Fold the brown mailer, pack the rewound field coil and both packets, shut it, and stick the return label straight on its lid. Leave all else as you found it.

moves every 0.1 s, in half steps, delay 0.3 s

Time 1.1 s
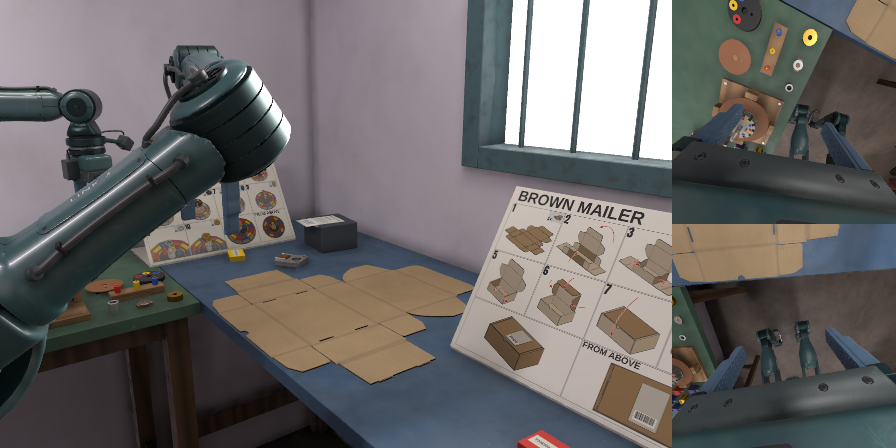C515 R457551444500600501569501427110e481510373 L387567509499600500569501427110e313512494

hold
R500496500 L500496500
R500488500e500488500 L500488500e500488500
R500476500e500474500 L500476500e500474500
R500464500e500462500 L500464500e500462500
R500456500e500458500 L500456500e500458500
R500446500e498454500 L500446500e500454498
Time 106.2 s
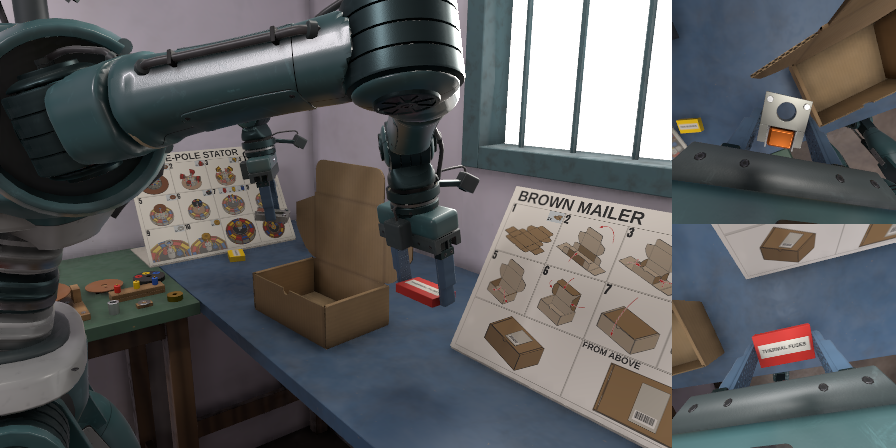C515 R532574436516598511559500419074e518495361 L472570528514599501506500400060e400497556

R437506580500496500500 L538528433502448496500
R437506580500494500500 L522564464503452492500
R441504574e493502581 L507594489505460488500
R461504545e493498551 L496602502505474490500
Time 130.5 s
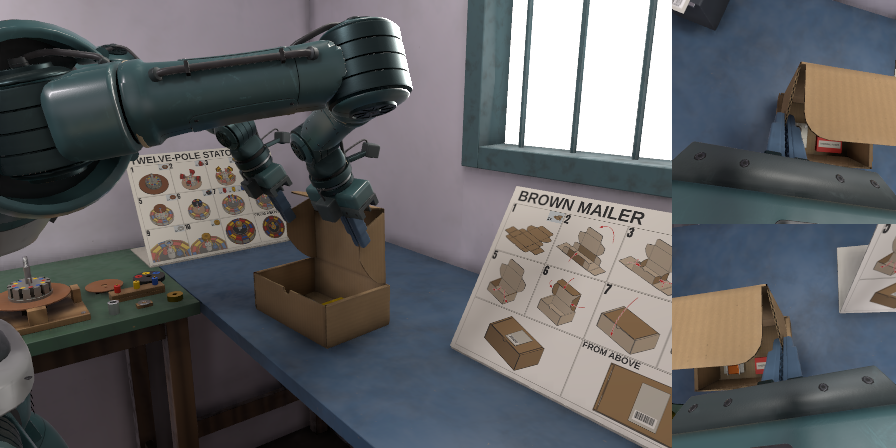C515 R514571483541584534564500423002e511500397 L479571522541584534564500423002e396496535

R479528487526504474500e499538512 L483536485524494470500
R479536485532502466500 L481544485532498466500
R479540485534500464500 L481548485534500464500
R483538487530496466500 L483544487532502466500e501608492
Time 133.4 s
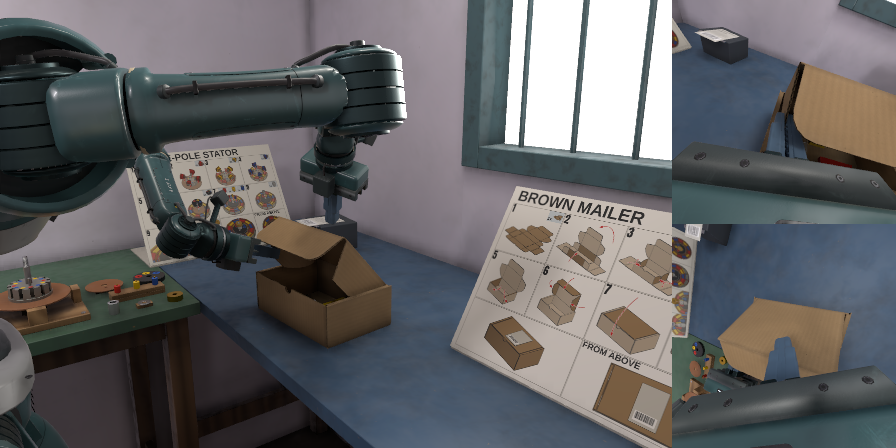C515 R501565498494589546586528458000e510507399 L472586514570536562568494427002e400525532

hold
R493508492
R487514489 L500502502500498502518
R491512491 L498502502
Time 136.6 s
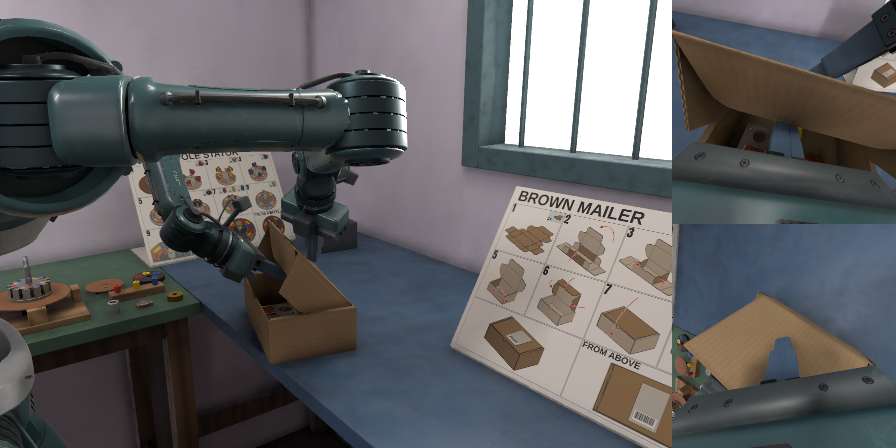C515 R493579492495589546586528457000e511512396 L481591492578553534540500408000e407521529

Re498494502 L434498474497512508540e471494520
L430502475497508510540e461512523
L430506475495504512540e465520516
L436514478497502512540e479516509
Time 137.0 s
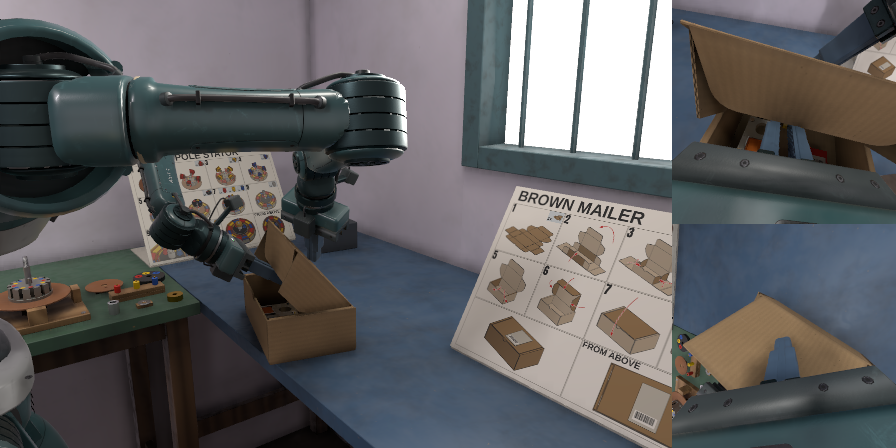C515 R493579492494589546586528458000e511512396 L473590489578556529534500406021e403520532

L459536485497500512500e486528503
L482552493497500510500e480548499
L502550502496500506500
L510538505498500504500
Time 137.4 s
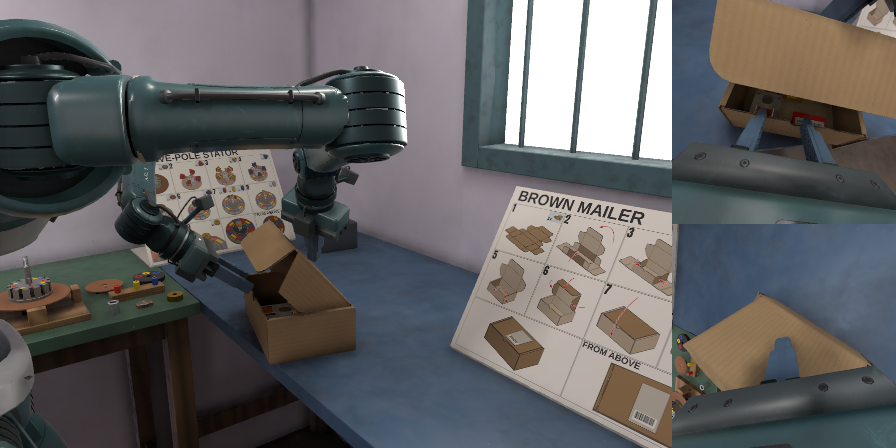C515 R493579492494589546586528458000e511511396 L459592484574563525531500405057e397524534

L510520503
hold
L500500500
hold
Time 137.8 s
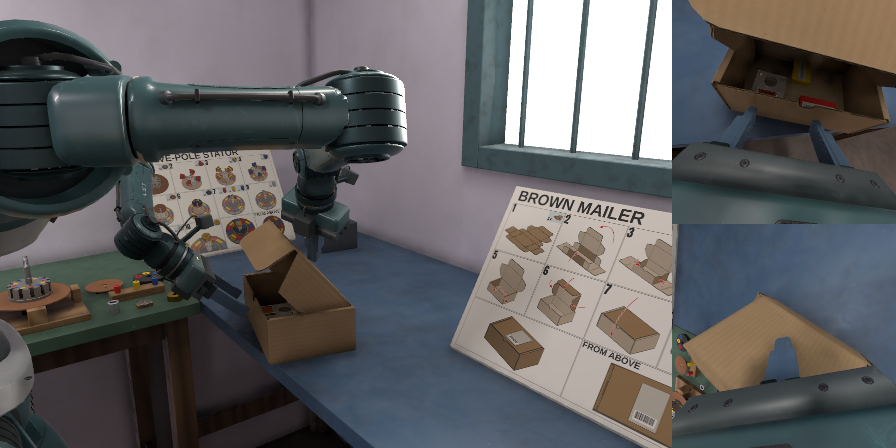C515 R493579492494589546586528458000e511511396 L460601484571567524532500405074e396531533

hold
L502500500
L510498503
R502500500 L520496505
R504498502 L520496505500496500500
R508494501 L520498501500492500500
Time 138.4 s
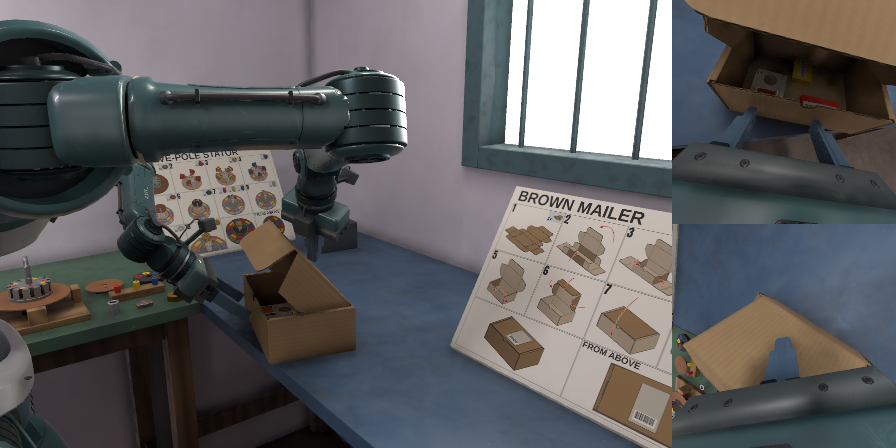C515 R493579492494589546586528458000e511511396 L460602484571567524532500405074e396530533

R508488501 L524500502500486500500
R508486501 L530500504500482500500e531508480
R508486501 L536498506500480498500e534508476
R508488501 L541498507500478498500
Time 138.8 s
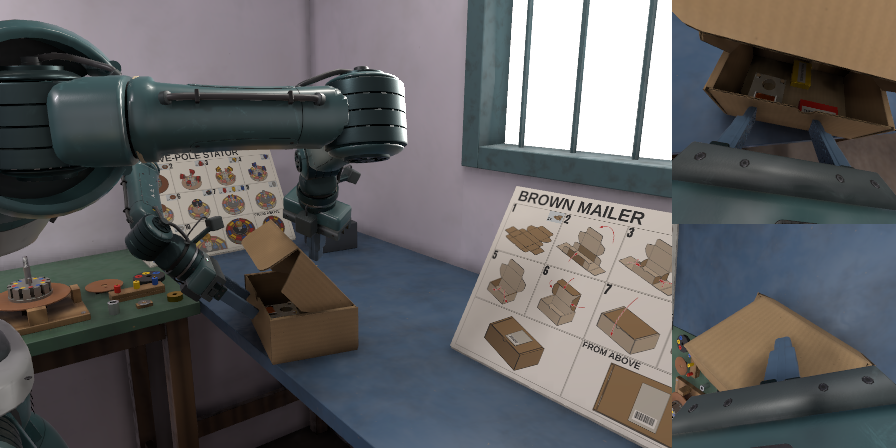C515 R495578492494589546586527457000e511511395 L464601485569567526535500406074e399531531

R508488501 L541498509500478498500
R508490499 L539500509502478500500
R508492497 L537500510502478500500
R506494498 L533498512500480498500
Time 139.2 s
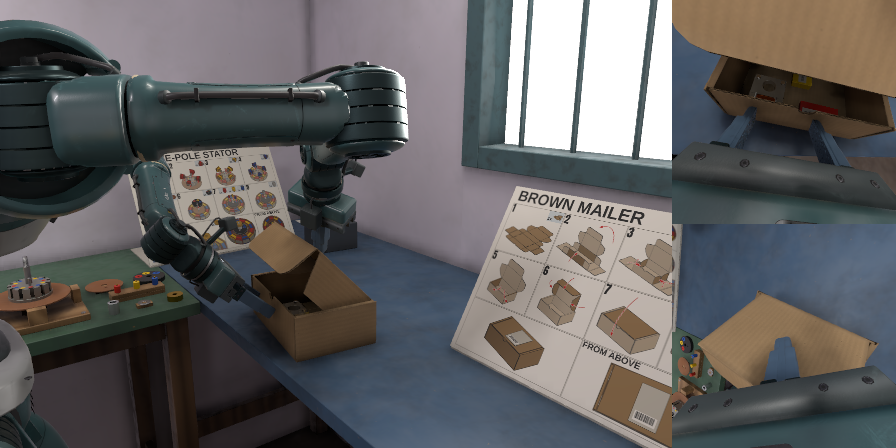C515 R497575493495589546586527457000e512510395 L471601485565567535547500412074e405533527

R506498498 L527498510500484498500
R504500498 L521500511500488498500
L513500507500492500500
hold
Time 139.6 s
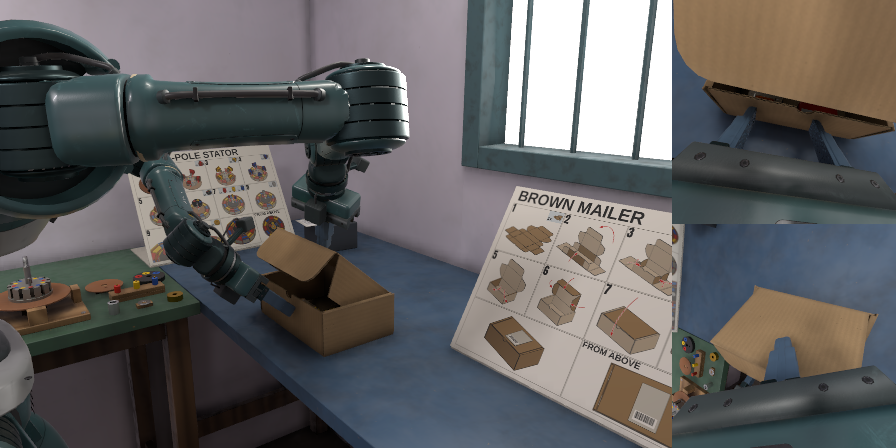C515 R498574492494589546586528458000e512509394 L478601487560567543559500419074e410536522

R500502500
hold
L498496502502500498460
L479486491502508498460e495486510
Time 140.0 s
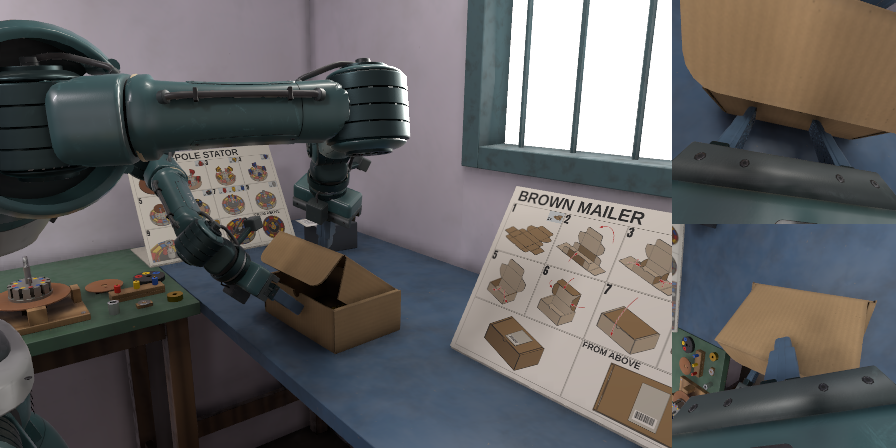C515 R498573492494589546586528458000e512509394 L479601487558568546562500421074e411536521

L458472479502516498460e486476523
L456450479502520496460e480468529
L467432488504520494460e476462532
L484422497507520489460e478452532
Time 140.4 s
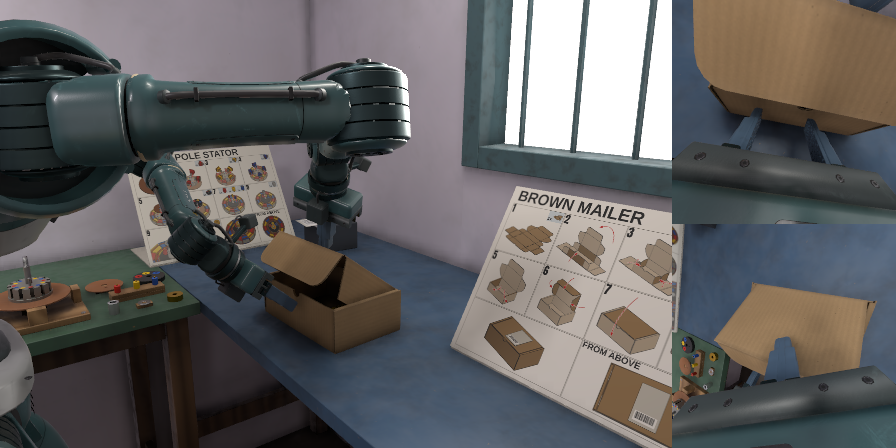C515 R499574492494589546586528458000e512509394 L475598485561566543557500418050e409533524

L498420504507518487500e482448525
L521438509507514487500
L541462513507512487500
L549490513505508490500
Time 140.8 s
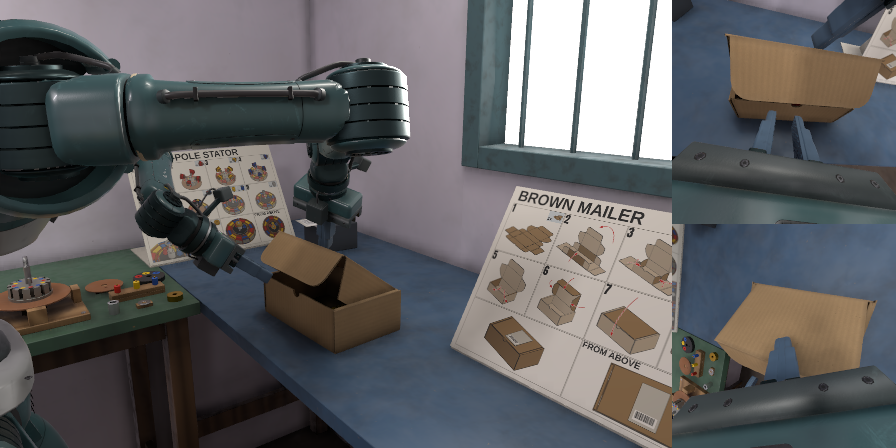C515 R499574492494589546586528458000e512509394 L471582484572560535544500410014e405524530

L547512511502506494500
R498500498500502500500 L531542510e507518491
R498500496500504500500 L515562513e505528490
R500500496 L515554515
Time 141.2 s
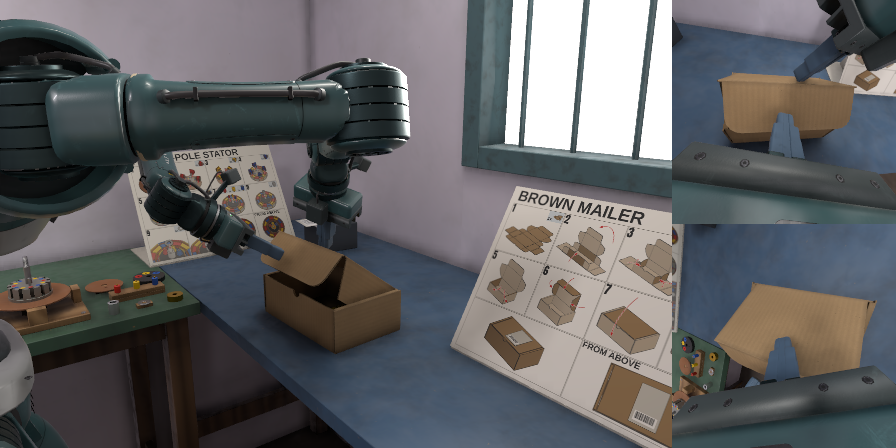C515 R499574492494589546586528458000e512509394 L480579487578553532538500408000e404522530

R498504498 L521532519500500500500
R492514495 L515518513
R487522491 L502512504
R485528489 L494506496
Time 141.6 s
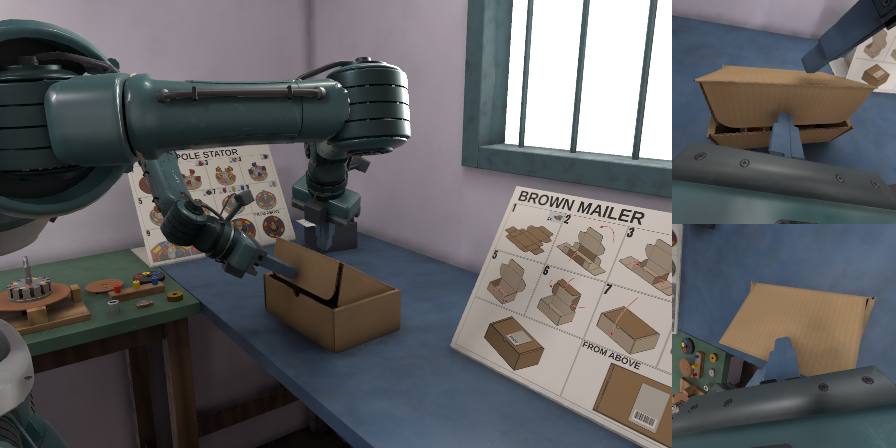C515 R498574491495589546585528456000e512509393 L484588490579553532538500407000e405526529

R485532489 L494500496
R489524493 L496498496
hold
hold
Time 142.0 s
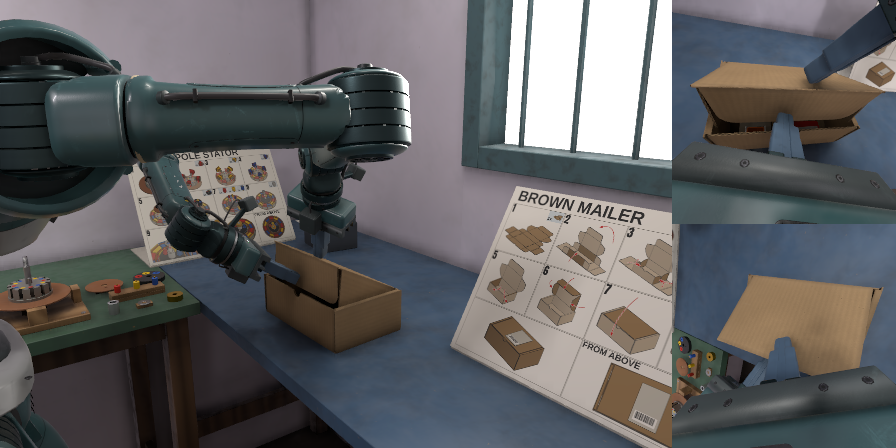C515 R496579490495588547586528456000e512511393 L484590489578554532538500407000e405528529

hold
R498508498 L494492498
R500514500 L483486493
R496524498 L480486493
R494532494e498508504 L478488493e498488504
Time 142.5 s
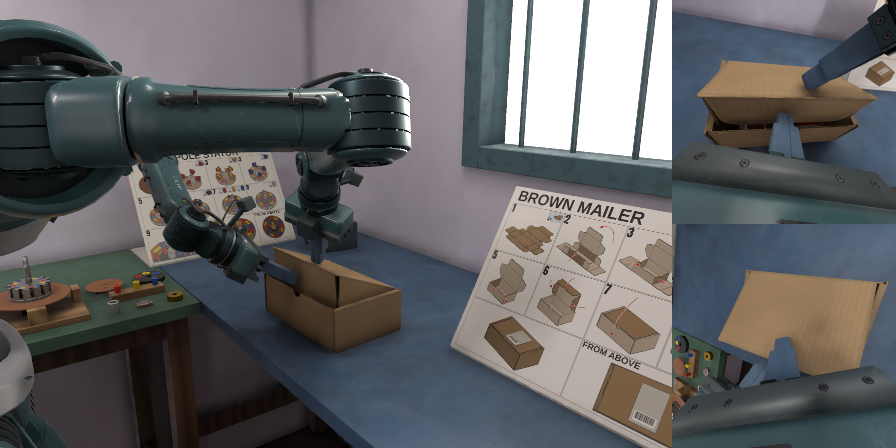C515 R495580489496588547585527456000e512512393 L483590489578553532538500407000e405527529

R492538495 L474488496498498502500e494488506
R494538494 L470488498496496506500
R496534496 L462490505495494512500
R496530496 L459490511495492514500
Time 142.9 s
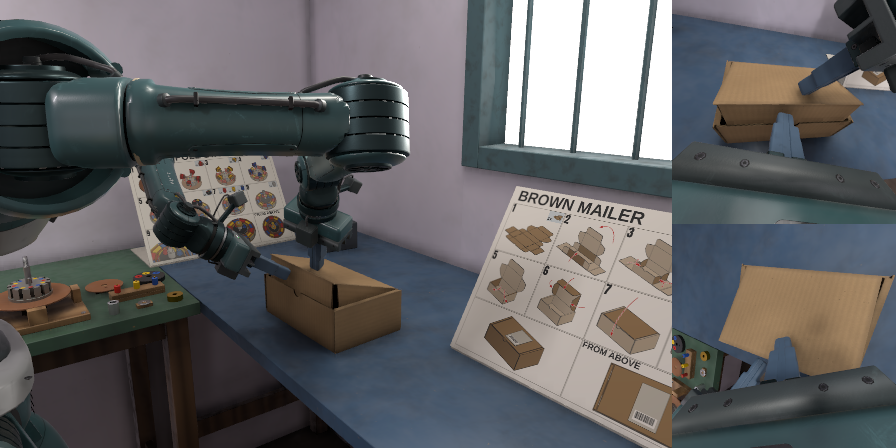C515 R494584489495589546585528456000e512514393 L479587488578553532538500407000e403525530

R498524498 L457488513493490515500
R498520498 L455488513491490517500e479478515
R498522498 L455490515493490517500e479478515
L461492515493490515500e479478515
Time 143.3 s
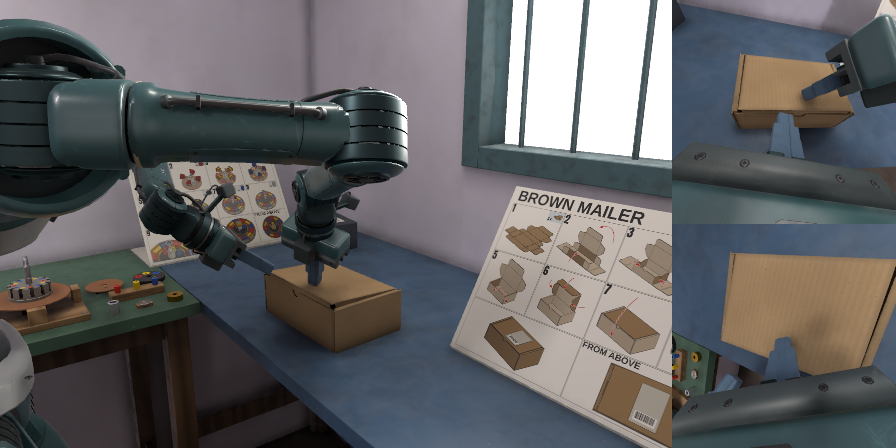C515 R494590488496588547586527456000e512516394 L470584489572561534543500410000e399523533

R498522498 L477496510495494510500e487486509
L492500505
hold
L502500502
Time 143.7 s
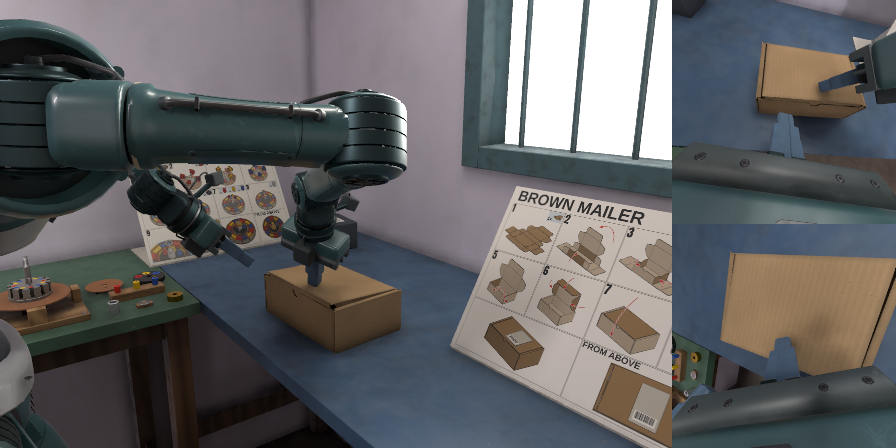C515 R494590488496588547586528456000e512517393 L461582492562570535549500413000e395519536

hold
hold
hold
L502502504
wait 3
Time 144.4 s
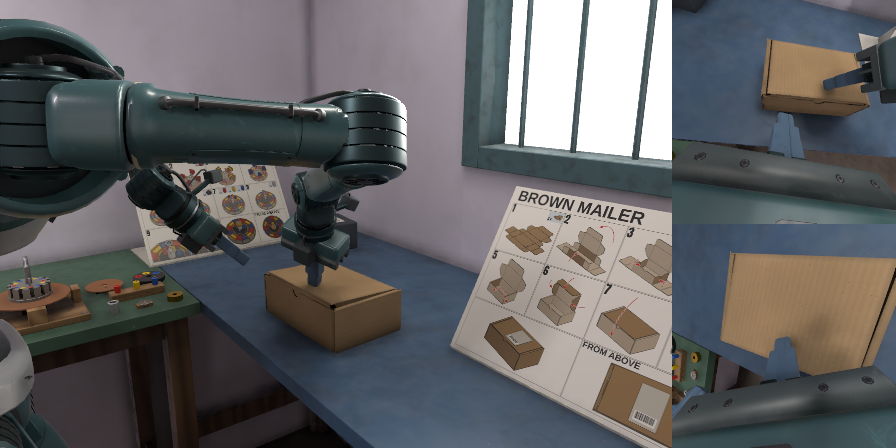C515 R494590488496588547586528456000e512517393 L461582492562571535549500413000e395519536

R500510500 L505500514484502507540
R500496500496502502520 L508498526471504512540
R500478500 L508494532465504514540
R500460500 L506494530463504515540
R502452500502500500500 L506494530463504515540
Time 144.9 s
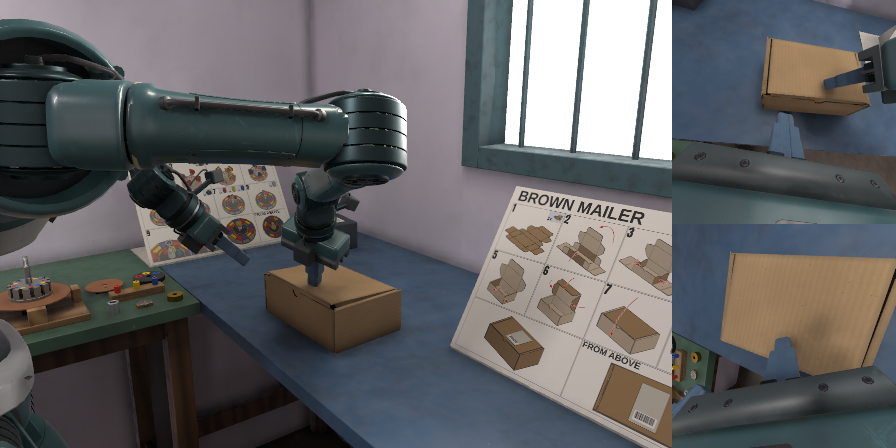C515 R494590488495588546585528456000e512516394 L461582494559575529548496413006e389516539

R504454498502500502540e503472490 L508494530465504512540e463472511
R509462487506502506540 L512496527464506508540
R518472475513506513540 L516496523466508502540
R525484458519510521540 L523496518469512492540
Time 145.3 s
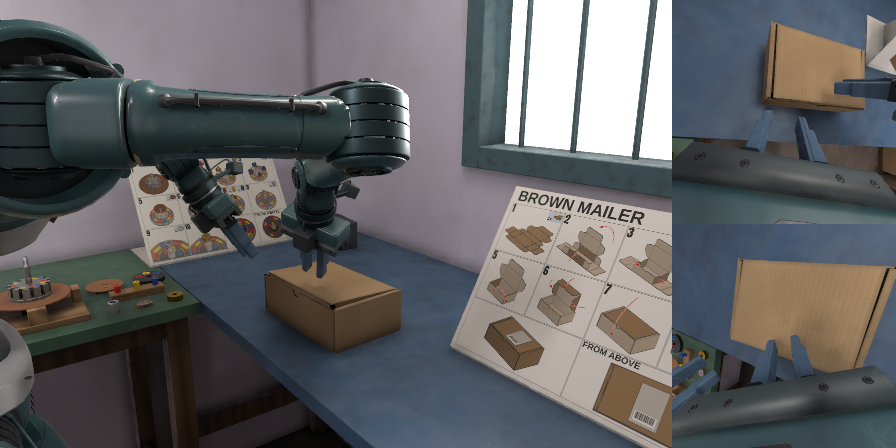C515 R494582488495588546585528455024e512512392 L463581500551586506547478415042e378510542

R531490448524512526540 L529498516471514484540
R532494446524512530540 L531500514470514478534
R535496448524512528540 L531500516472512478500
R529506456522510523534 L527506512477512480500
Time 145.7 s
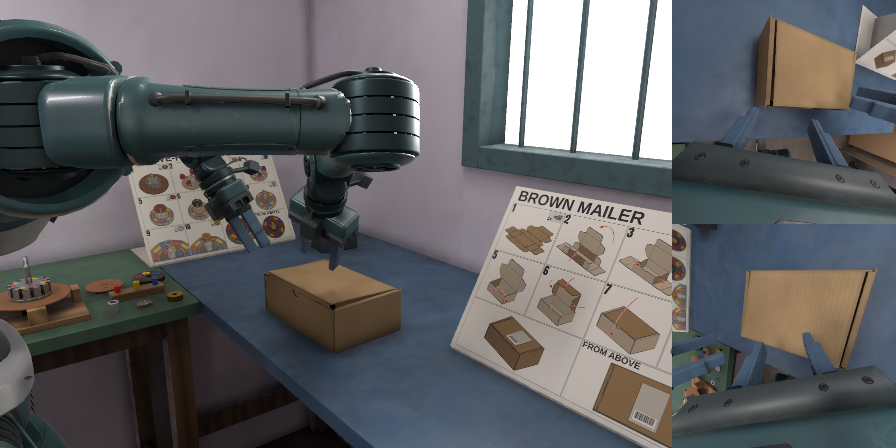C515 R498577481488582556579542455060e513514375 L467580505552583482540457419078e372511543

R518518469515508517500 L523512508483510483500
R507532487509504509500 L516524501489506491500
R500542500 L510532495496502496500
R496546504 L506536494
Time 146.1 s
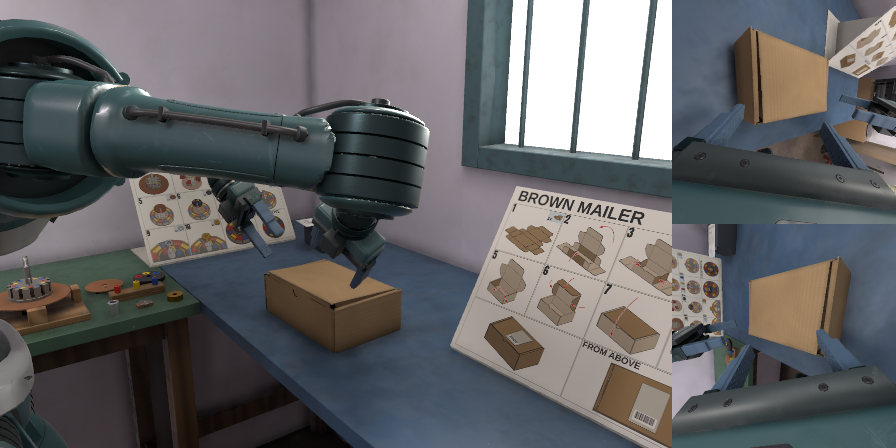C515 R504577471479568570565563458096e510521359 L473580508561569462526437427108e369521543

R496544504 L504534494e512516495
R498528502 L502522496e508506497
Le504500500
hold
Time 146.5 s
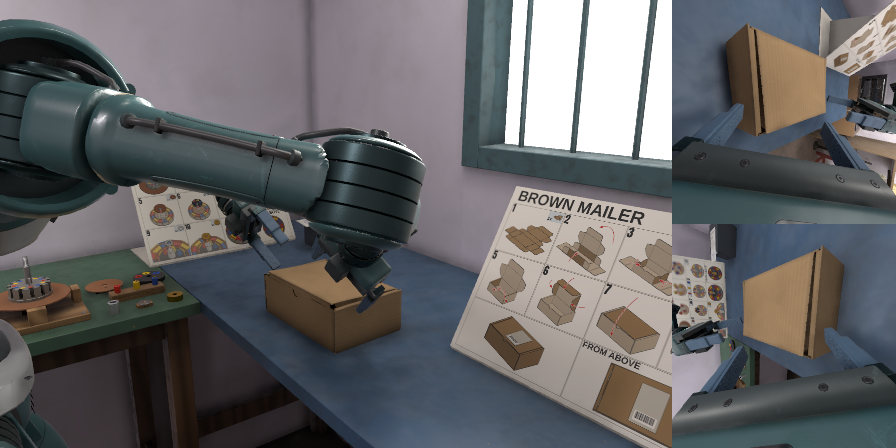C515 R504586471478566572563566459108e510526360 L475587508563566459523434428108e371526542

L500500500
R500502500 L502502498
R493510509 L505512490
R485520515e503504520 L509520483
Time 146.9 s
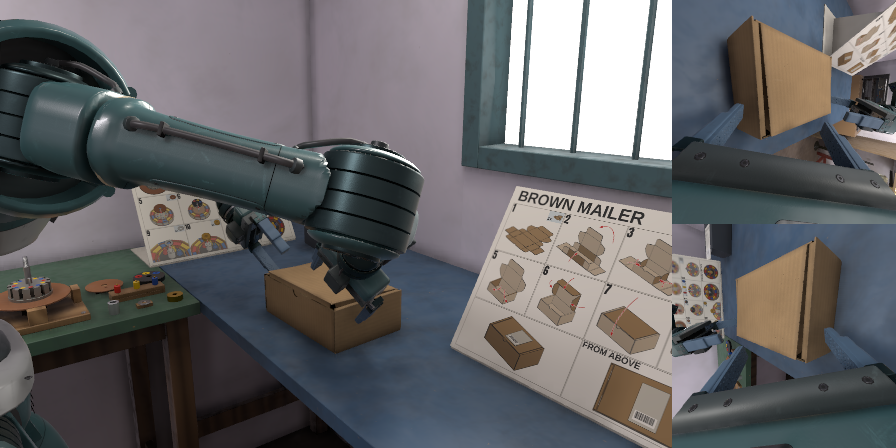C515 R504588471478566572563566459108e510526361 L475589507563566459523434428108e372526542

R485516517e506498524 L511516483
R491506513e503498516 L509506487
R496500506 L506500494
hold
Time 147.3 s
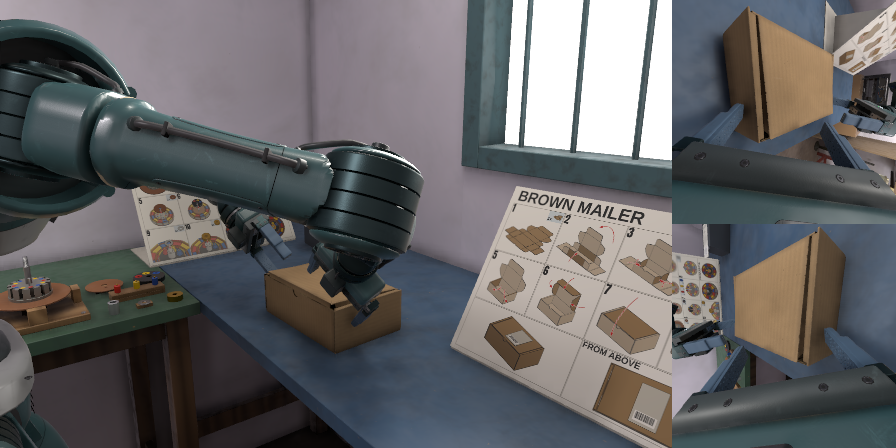C515 R502591473478566572563566459108e510527364 L477592504563566459523434428108e374527541

hold
R500492506496500506500 L506492498496502502500
R505486510493500511500 L512486501491502509500
R511476513489500517500 L518476507485502515500
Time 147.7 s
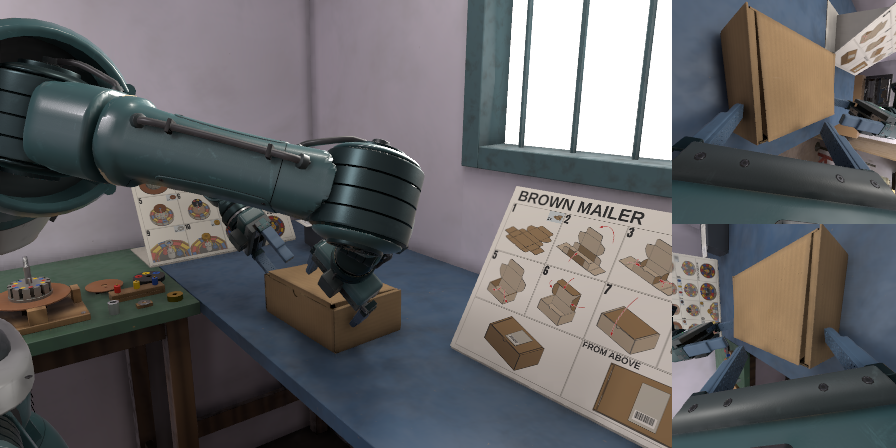C515 R502591474478567571563565458108e510526365 L477592504563567460523435428108e375527541

R517470517486500523500 L521468511483500519500
R522466523484498527500 L525464512480500523500
R524468524482498527500 L529464516478500526500
R526470524482500527500 L531466516478502524500
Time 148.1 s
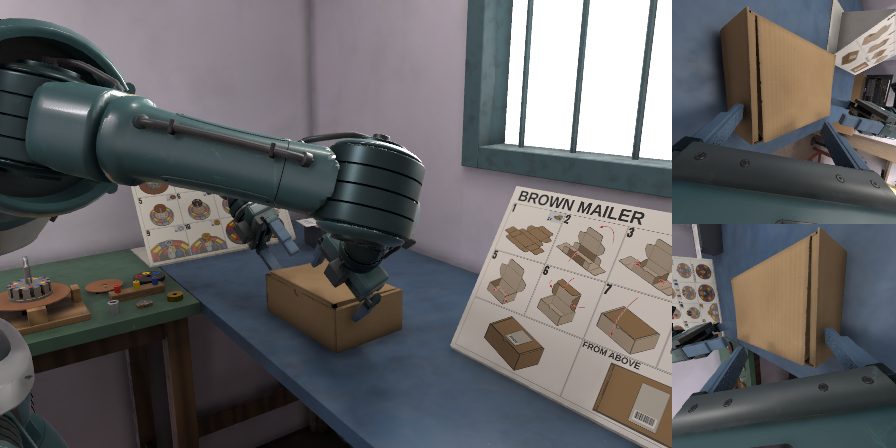C515 R505587476471570565555568452108e511525369 L480588506555570454530432433108e379526540

R526470524482500527500 L529470516480502523500
R525476520484500525500 L527476520482500523500
R525480520484500523500 L527478520483500521500
R525484518485500521500 L525482518485500519500
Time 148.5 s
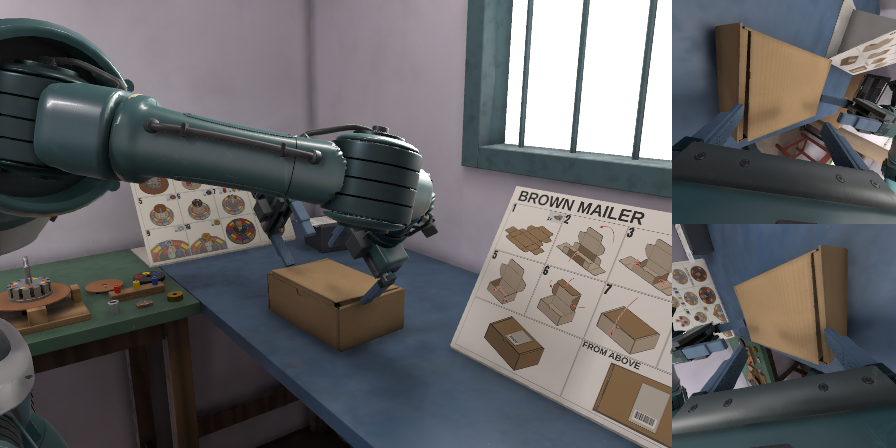C515 R510581480457571555542570442108e512525380 L486582510541571443543429444108e391525537

R523488516487500517500 L523486516487500519500
R519492515487500513500 L519490515489500517500
R515492513491500511500 L515492509491500511500
R509496507494500506500 L508496505
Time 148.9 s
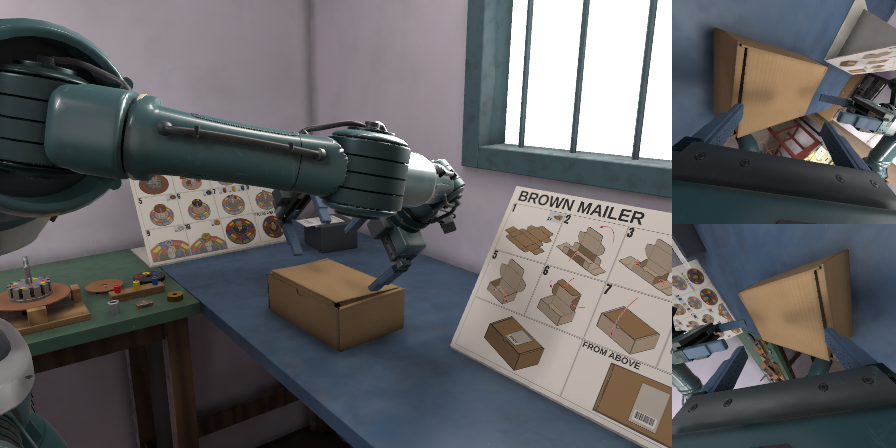C515 R515577484445569548531569435108e511525393 L492578514531569435554431452108e404524530

L502498502498500502500
hold
hold
hold
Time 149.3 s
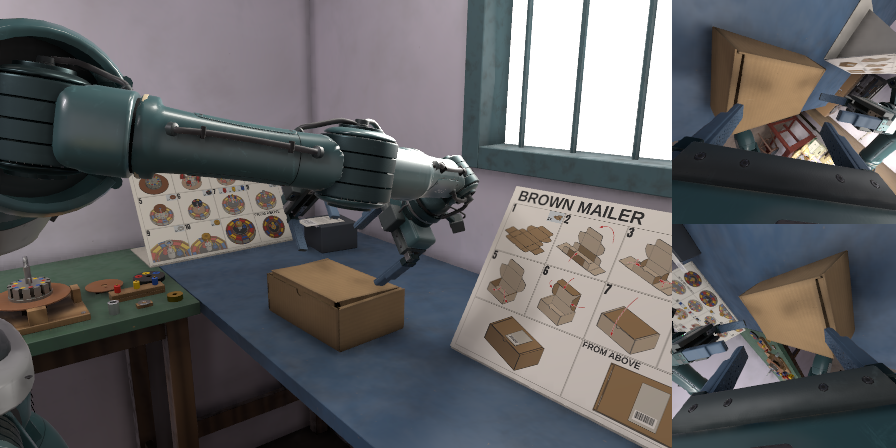C515 R517576486442568544527568432108e509525400 L494577515527568431558432455108e411525525

L500502502
R495504492506500496500 L494506500506498496500
R487512483513500485500e516496441 L480514495513498485500e439494548
R480518473516500477500e517496419 L467518492516498477500
R476520468520498473500e512498413 L459522489520498473500
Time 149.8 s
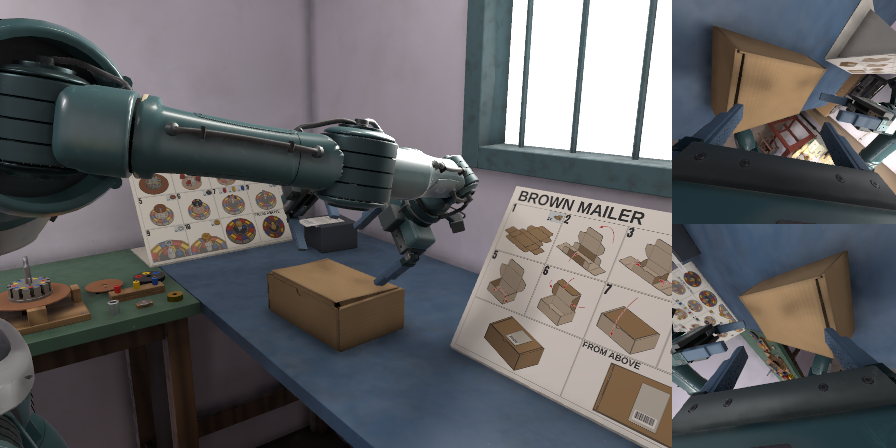C515 R517576486442568545527568432108e509525398 L494577515527568432558432455108e409525526

R473524464526498468500e506502405 L455528485526498468500
R469532462528498466500e500506410 L453534481528500464500
R468536466528498464500 L456538479526500464500
R466544472528498466500 L462546476526500466500
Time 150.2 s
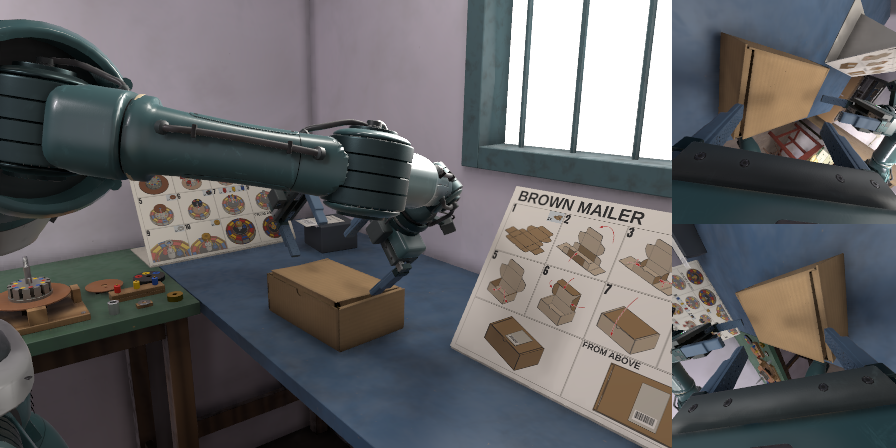C515 R513580480454571554540570441108e512525379 L486581514540571442546430446108e389524538

R468548478526500468500 L470550476526500466500
R473540488520500477500 L482542475518500475500
R478518503 L499520478
R485504515502500498500 L511504483502500498500
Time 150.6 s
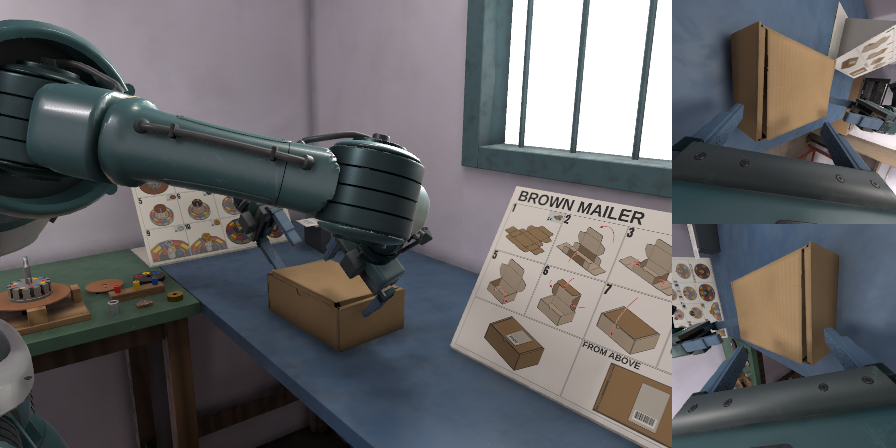C515 R506589473472568568559568456108e510527365 L478590509559568457528433432108e374527541

R491500515500500500500 L511500487
R493500511 L509500491
R491498511 L509498489
R491498513 L509498489
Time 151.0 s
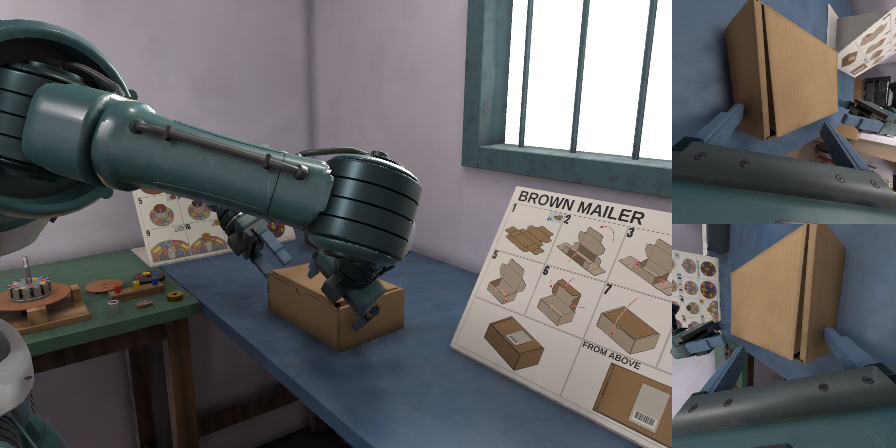C515 R502593474477566572564566460108e510529365 L477594505564566461523435428108e375528541

L507498489498502498500
hold
hold
R491496511502498504500 L507496489496502498500
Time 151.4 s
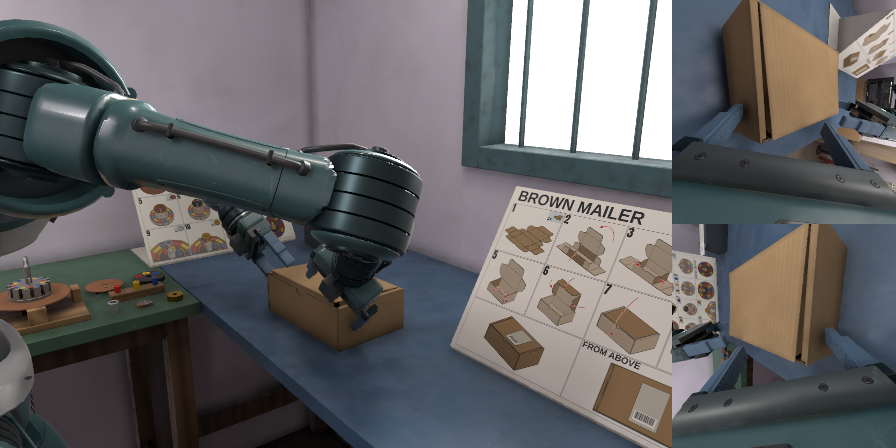C515 R502593474479567571564564459109e510528366 L478594505564567462524436427109e376527541

R491492511500498506500 L507492489494502500500
R491488511499498508500 L507488489492502503500
R493482511499498512500 L507482489490502505500
R493476511495498516500 L509476489487502509500
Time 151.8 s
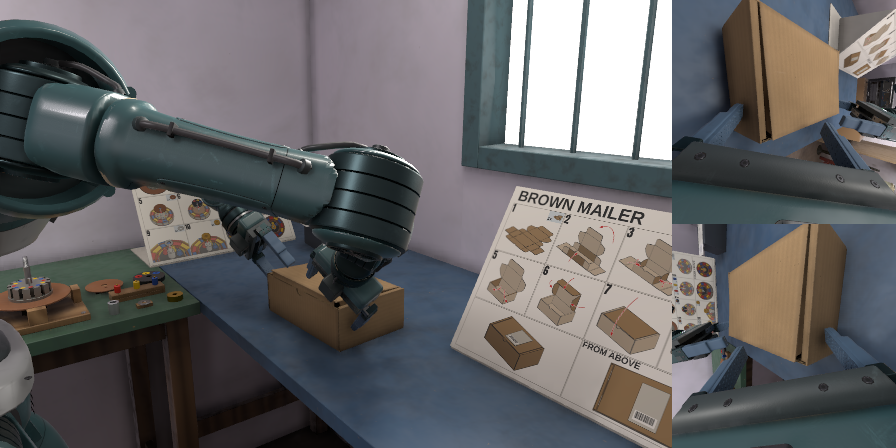C515 R502593475479568571564564458109e511527366 L478594505563567462525436427109e376527541

R495474510493498518500 L511472491485502511500
R497472514491498519500e505492522 L512470493483502513500e520492497
R499472514489498521500e506488530 L514468493481502515500
R499470514488498525500e504494530 L516466495479502517500
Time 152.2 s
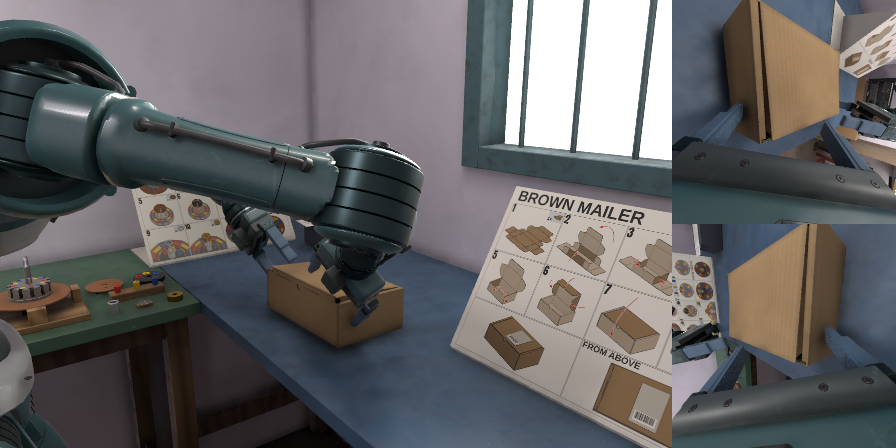C515 R503590475474569567559567454109e511526368 L478591505558570458530434431109e378526541

R501470516486498527500 L516466495477502520500
R503470518486498527500 L518466497477502520500
R503470518486498527500 L520468499477502520500
R505472520486498527500 L520470499477500520500
